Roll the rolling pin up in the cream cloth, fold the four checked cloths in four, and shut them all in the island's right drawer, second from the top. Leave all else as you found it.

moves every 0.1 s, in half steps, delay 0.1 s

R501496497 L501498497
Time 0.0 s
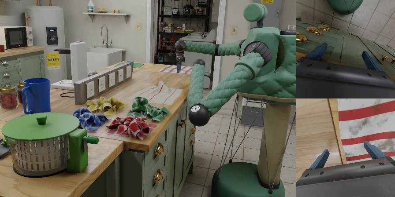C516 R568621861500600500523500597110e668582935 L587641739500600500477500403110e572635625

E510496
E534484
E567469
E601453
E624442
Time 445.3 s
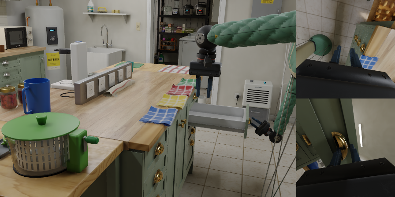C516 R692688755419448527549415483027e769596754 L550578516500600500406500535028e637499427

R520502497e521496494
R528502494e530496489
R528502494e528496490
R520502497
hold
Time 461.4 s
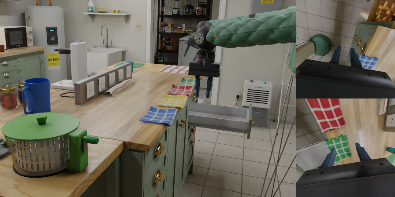C516 R564575736464592513413462532061e687514798 L550578516500600500406500535028e638499427

R419510472
R417512473501500504500
R417514473
R417514473e417512461
R418514475499500503500e417512456
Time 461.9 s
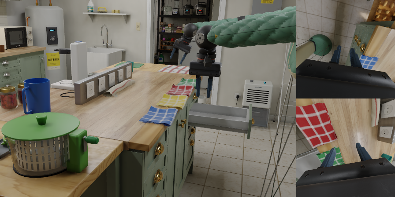C516 R541579728463592514414461532064e665518789 L550578516500600500406500535028e638499427

R421514476e424514456
R425516477e425516453
R426516479501500504500e426516451
R427514482
R427516482
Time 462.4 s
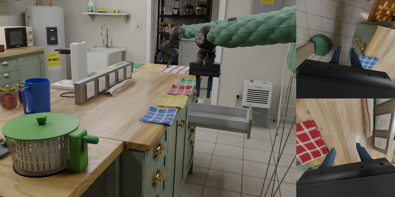C516 R521583723462592514414460532064e651520781 L550578516500600500406500535028e638499427

R430518483
R430518483501498502500
R433518487501498504500
R433520487
R434520488e438510438
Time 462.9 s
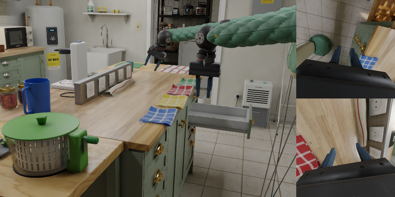C516 R500590717461591514414458531064e633525766 L550578516500600500406500535028e638499427

R433522487
R434522488501498502500
R438524489
R439526491
R441526492
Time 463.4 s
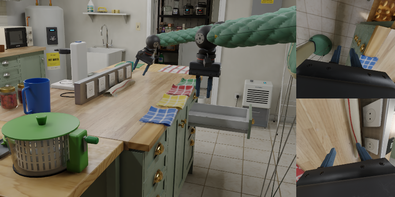C516 R482597714460591514414458530064e620528751 L550578516500600500406500535028e639499427

R441530492501498504500
R444530493
R447530494
R458520496
R482508498
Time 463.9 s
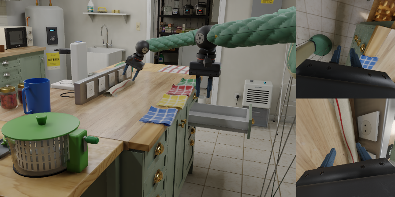C516 R467604712459590514414457529064e611532737 L550578516500600500406500535028e639499427

hold
R506496504
hold
R499502503
R491508503
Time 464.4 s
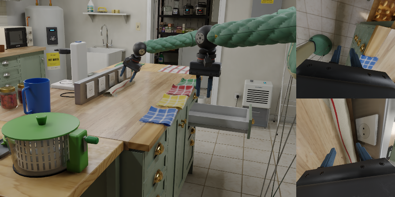C516 R464606712459590514415457529064e609533732 L551577516500600500406500535028e639499427

R487514505
R488516507
R488516509
R490516508
R492516507
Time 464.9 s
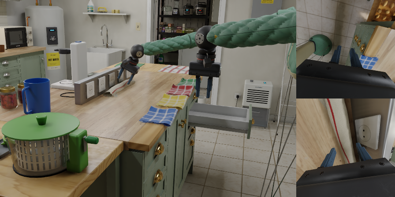C516 R460610713459590514414457529064e607535727 L550578516500600500406500535028e639499427

R493516505
R493516505
R493518505
R494518502
R497518503
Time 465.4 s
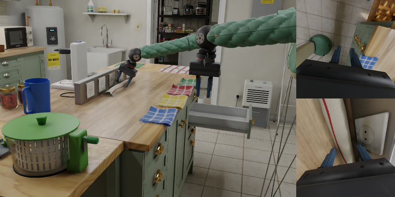C516 R457617715459590514414457529064e603538717 L550578516500600500406500535028e639499427

R501512502
hold
hold
hold
R508496499500500500494
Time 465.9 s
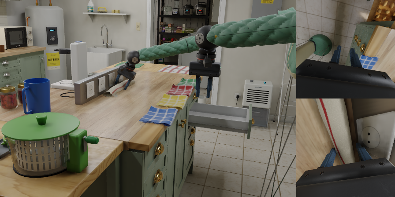C516 R455620715459590514415457529064e603539713 L550578516500600500406500535028e639499427

R508496499500500500488
R508498499
R509496501498500501494
R510498498
hold
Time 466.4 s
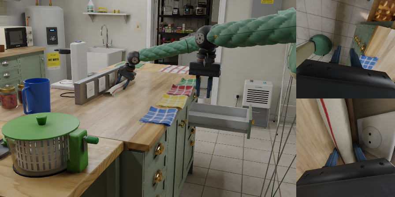C516 R456620715459590514414457529046e602539713 L550578516500600500406500535028e639499427

hold
R507494502501500502490
hold
hold
hold
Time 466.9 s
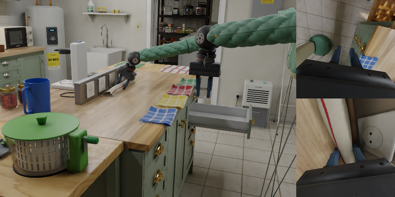C516 R456621715459590514415456529042e603540714 L550578516500600500406500535028e639499427

hold
R508494499
hold
hold
R509488501
R511480500
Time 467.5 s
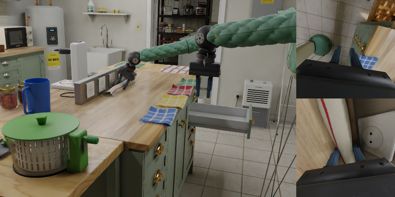C516 R456621715459590514415456529042e603540715 L550578516500600500406500535028e639499427

R513472500e487486483
R514468497
R516462496
R520464497
R523460498
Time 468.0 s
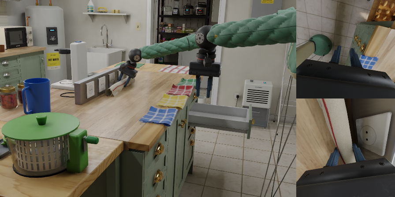C516 R458616714459590514415456529042e605536721 L550578516500600500406500535028e639499427

R526458495
R534452494
R543448495
R550444496
R547444495
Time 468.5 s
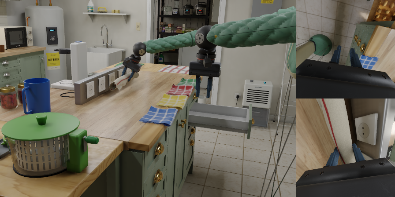C516 R465605713458590514415456529042e611532735 L550578516500600500406500535028e639499427

R533460496
R515484499
hold
hold
hold
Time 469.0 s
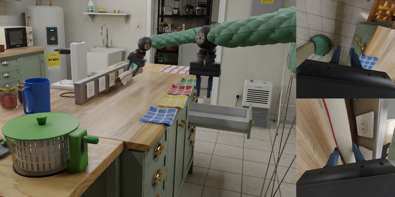C516 R471598712459590514415457529042e615529743 L550578516500600500406500535028e639499427

hold
hold
hold
hold
hold
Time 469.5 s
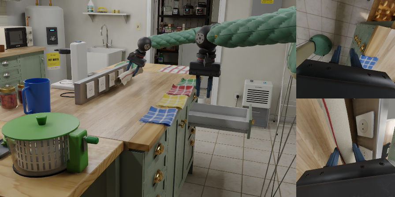C516 R471598712459590514415456529042e615529743 L550577516500600500406500535028e639499427

hold
hold
hold
R539484513501490497500e511494519
R576476527500482496500e539486560
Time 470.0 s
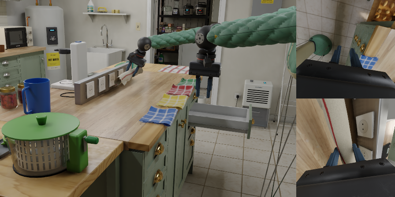C516 R473598713459590513414457526042e617528746 L550578516500600500406500535028e639499427

R593472538500478494500
R594474533499478492500
R591474532499478492500
R591476532499478492500
R588478531500478494500
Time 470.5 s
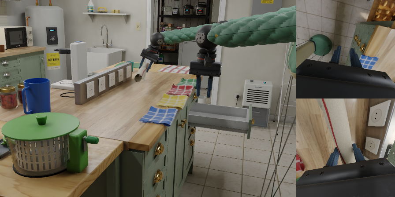C516 R495592721462592506408462511042e631525764 L551577516500600500406500535028e639499427

R591480532500478494500
R591480532499478492500e556488547
R592480534499478492500e557486545
R590482535499478492500e558490540
R592486534500478494500e560490540
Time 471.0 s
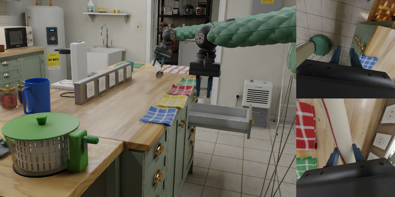C516 R517588729467594499406467493042e649521780 L550578516500600500406500535028e639499427

R592488534500478494500
R592490534499478492500
R590492535499478492500
R590496535500478494500
R590496535502478493500
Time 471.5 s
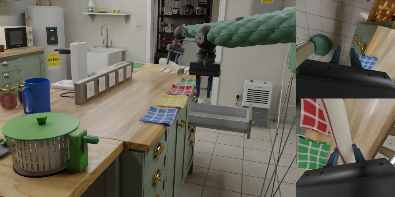C516 R540586738474596493407473474042e669519791 L550578516500600500406500535028e639499427

R591496537502478495500e565492525
R591498537502480495500e564488523
R593500538502480495500e568490522
R594500540504480494500e567490520
R594498542504480494500
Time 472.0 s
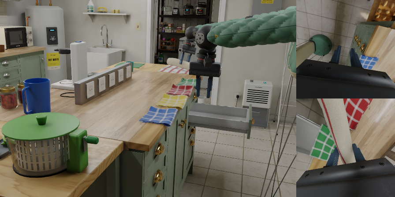C516 R566587748481598491414479454042e694515800 L550578516500600500406500535028e638499427

R594500540502480495500
R596502541503480497500
R596502539503480497500
R596502539504480494500
R591504539504480494500
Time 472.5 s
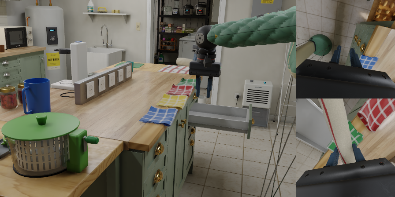C516 R588588757485598491422483440042e713513803 L550577516500600500406500535028e638499427

R592506540504480494500
R589506537502480495500
R587504538502480495500
R583504535502480495500
R582506536505480496500
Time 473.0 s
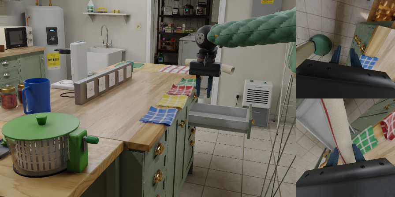C516 R611590767491599492433488427042e734510804 L550577516500600500406500535028e638499427

R578508531505480496500
R573510530504480494500
R570510527502480495500
R565510525502482495500
R565518525503484497500
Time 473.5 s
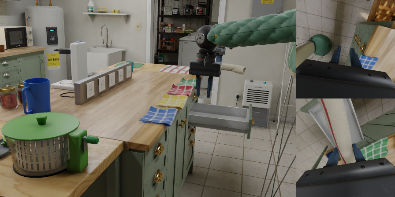C516 R630593775497600494447493415042e751507801 L550577516500600500406500535028e638499427

R562526524504486499500
R562538524504486499500
R560550523504486499500
R556562520504486499500
R547566517504488499500
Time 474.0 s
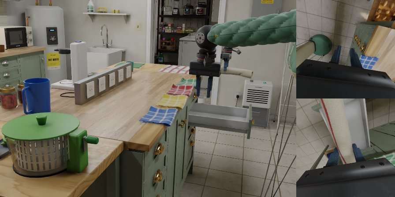C516 R646604782499600497459497409042e763504799 L551577516500600500406500535028e638499427

R535568513504488499500
R524566508504488499500
R514568503501492497500
R506568500499496496500
R502568499499498496500
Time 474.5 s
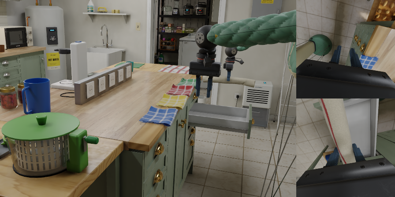C516 R653625784502600499468499405042e761508799 L550577516500600500406500535028e638499427

R502568499499500496500e451522512
R502570499499500496500
R498572501500500496500
R499580498500500496500
R496574500499500496500
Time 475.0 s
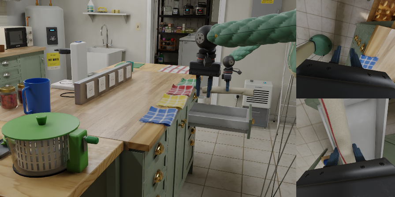C516 R652643784506600498468500405042e752512801 L551577516500600500406500535028e638499427

R498544501
R502512499
hold
hold
R502496499
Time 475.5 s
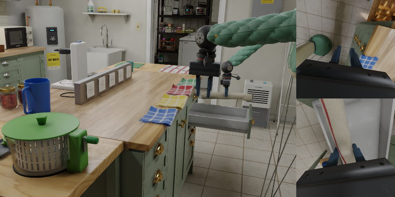C516 R652651785507600497468500405042e746517802 L551577516500600500406500535028e638499427

hold
R497498499
hold
hold
hold
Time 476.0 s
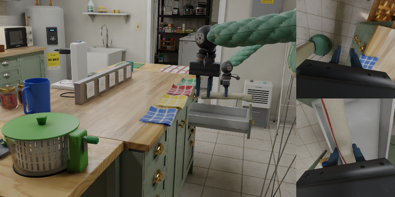C516 R651651784507600497468500405042e745517802 L550577516500600500406500535028e638499427

hold
hold
hold
hold
R500498500
R496510501499500498500
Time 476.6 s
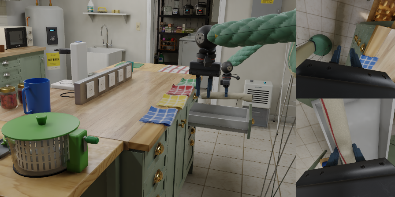C516 R651651784507600497468500405042e745517802 L550577516500600500406500535028e638499427

R491524505499500496500
R488530507499500496500
R487532505499500496500
R491532503499500496500
R491532503499500496500
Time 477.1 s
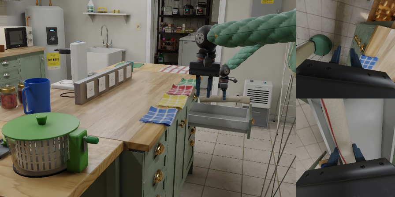C516 R649659786510599496467499405042e739521802 L550577516500600500406500535028e638499427

R491530503
R491530503e461518499
R491530503
R489530504
R493532503
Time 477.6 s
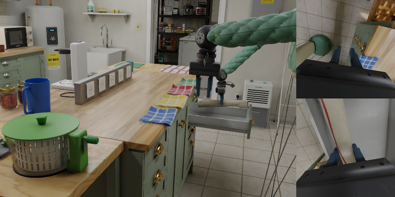C516 R645669787512599495467499405042e730527802 L550577516500600500406500535028e638499427

R494532502
R493530503501500504500
R494530502503500507500
R495530504506500511500
R495530504504500511500
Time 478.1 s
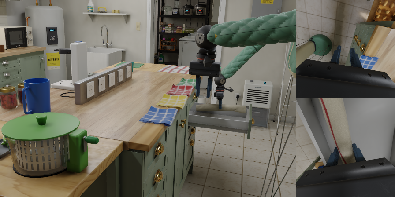C516 R643678788508600497467500405042e726532801 L550577516500600500406500535028e638499427

R494528502503500509500
R495524504503500509500
R498522507503500507500
R503520509
R504516511
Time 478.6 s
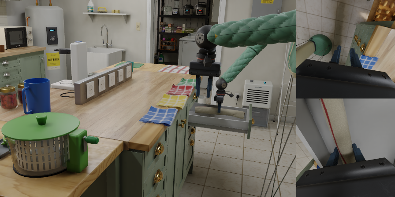C516 R642685789501600499467500405042e725535800 L550577516500600500406500535028e638499427

R506514515
R506512517
R505510513501500502500
R504510511
R506508511
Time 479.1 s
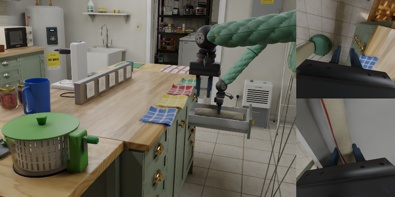C516 R643690793500600499467500406042e724537799 L550577516500600500406500535028e638499427

R505506509
R503504509
R503504509
R505502507
hold
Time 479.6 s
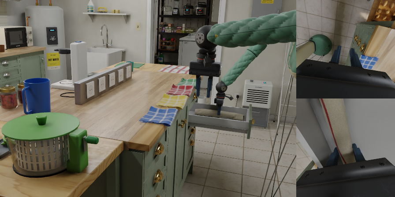C516 R644692796500600500467500406042e723539799 L550577516500600500406500535028e638499427

R503496501
hold
hold
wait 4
R503500501
R503504503
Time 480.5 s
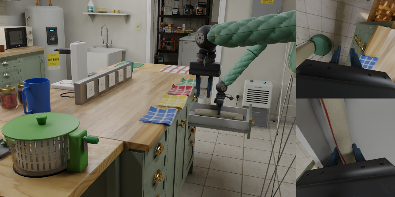C516 R644692796500600500467500406042e724539799 L550577516500600500406500535028e638499427

R503502503
hold
hold
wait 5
R502498499e485502499
R502500499
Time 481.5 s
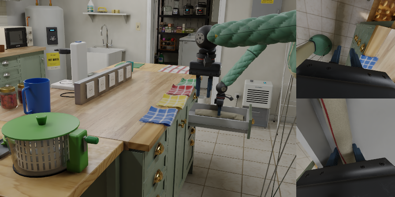C516 R645693797500600500467500406042e723539799 L550577516500600500406500535028e638499427

R500500500
hold
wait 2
R502500499
R502502499
hold
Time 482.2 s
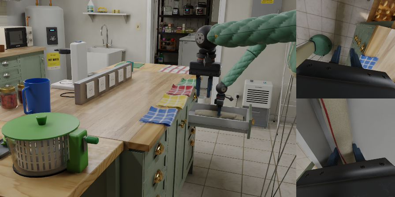C516 R645694797500600500467500406042e722539799 L550577516500600500406500535028e638499427

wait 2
R502500499500500500490
hold
R502500499500500500510
R502500499500500500504
R501498497
hold
R500496500500498500504
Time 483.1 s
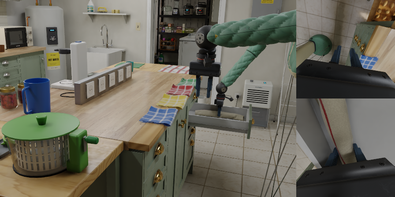C516 R645695796501600500467500406045e722539798 L550578516500600500406500535028e638499427

hold
R502498499
R501498497
hold
hold
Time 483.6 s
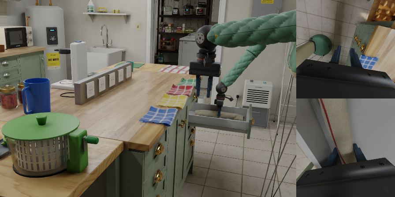C516 R645694796501600500468500405049e722539798 L550577516500600500406500535028e638499427

R502498499500500500504
hold
R502496499
hold
hold
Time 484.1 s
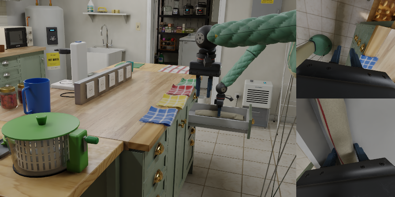C516 R645694796501600500468500405054e722539799 L550577516500600500406500535028e638499427

hold
R502494499
R502488499
R500480500
R500474500
R501468497
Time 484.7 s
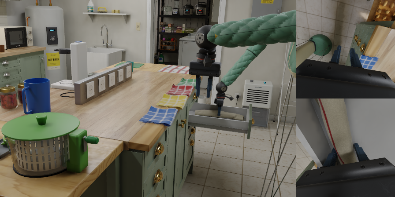C516 R644692796501600500468500405053e723537799 L550577516500600500406500535028e638499427

R503464497
R503454497
R503444497
R503430497
R502426495
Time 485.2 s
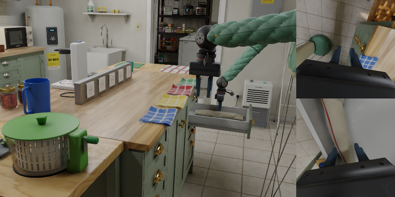C516 R645680796501600500468500405053e730530801 L550577516500600500406500535028e638499427

R503450497
R501478497
hold
hold
hold
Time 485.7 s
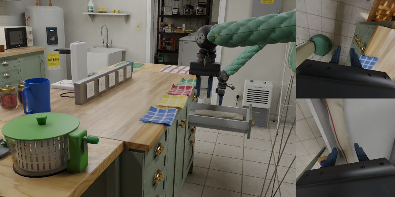C516 R645672795501600500468500405053e734527801 L550577516500600500406500535028e638499427

hold
R494484483501516502500
R486470467499530503500
R480462458497536503500
R480464458499536503503e493492503
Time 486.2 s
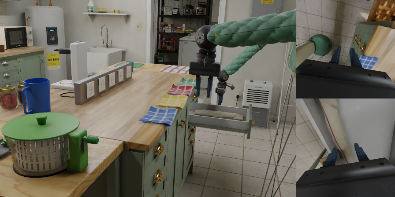C516 R643669792500600499458499409053e734527801 L551577516500600500406500535028e638499427

R478464459499538503500
R480466463499536503500
R480466463496536501500
R480468465497536503500
R479468465499536503500
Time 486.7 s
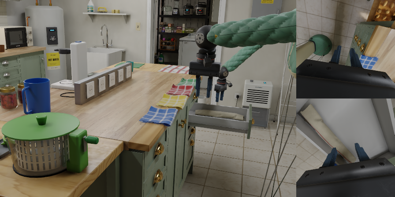C516 R638660781497600498431497428056e735525802 L550577516500600500406500535028e638499427

R480470465499536503500
R479468465497536503500
R479468467497536503500
R480470469498536501500
R480472469498536501500
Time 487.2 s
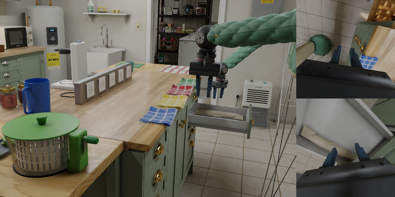C516 R632653773494600498411494455056e734524802 L550577516500600500406500535028e638499427

R481474471497534503500
R480474469498534505500
R478472470499528513500
R474472471499522522500e500496500
R472474472500518528500
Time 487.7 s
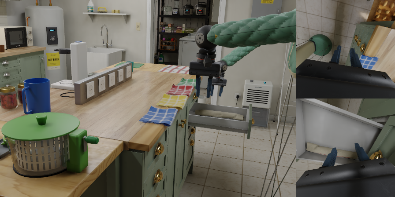C516 R625646764489599499402489484056e733525802 L550578516500600500406500535028e638499427

R470474471500516530503
R470474471500516530500
R468472471500516528500
R469474475502516527500
R472474476502516527500
